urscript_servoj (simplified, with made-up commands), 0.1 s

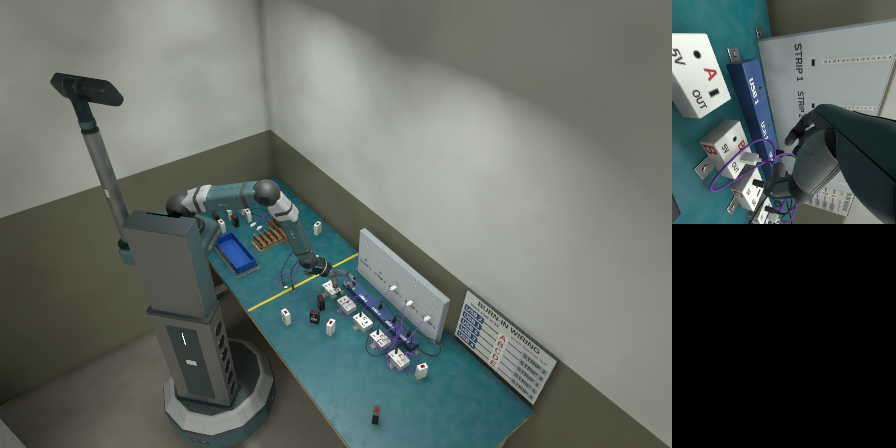R joints 82 69 93 -37 -55, 126 -639 96, -43 -51 -74, 75 -66 1, 18, tips 17 24 106, 17 70 107, 6 44 75. Torso joints 819. Base. Camera -1210 -834 1617, 75 14 -65, 20 -98 1
servoj([1.4385, 1.2100, 1.6302, -0.6434, -0.9668])
rq_move(206)
set_thumb([0.017, 0.024, 0.106])
set_index([0.017, 0.070, 0.107])
set_middle([0.006, 0.044, 0.075])
set_torso([0.819])
set_base([0.000, 0.000, 0.0000])

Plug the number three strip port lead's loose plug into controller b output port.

servoj([1.4383, 1.2441, 1.6043, -0.6530, -0.9671])
rq_move(205)
set_thumb([0.016, 0.024, 0.106])
set_index([0.016, 0.071, 0.107])
